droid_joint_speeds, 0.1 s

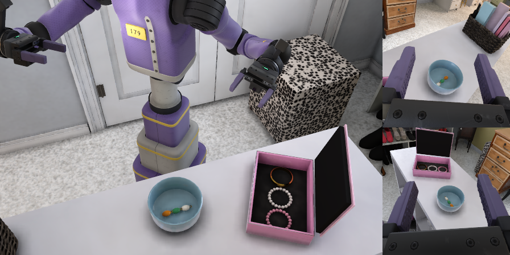R joints 52 36 -20 91 -49 85 -69, 350 -71 439, -19 98 -7, 94 20 28, 68. L joints -40 5 79 135 -64 59 -44, 180 347 344, 99 -11 -7, -10 -98 18, 68. Torso joints 463. Camera 799 510 904, -61 -31 -73, -45 89 -1

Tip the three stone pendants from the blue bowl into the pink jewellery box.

[0.00, 0.00, 0.00, 0.00, 0.00, 0.00, 0.00, 0.00, 0.03, -0.02, -0.39, 0.04, -0.36, 0.02, -0.22, 0.00, 0.000]
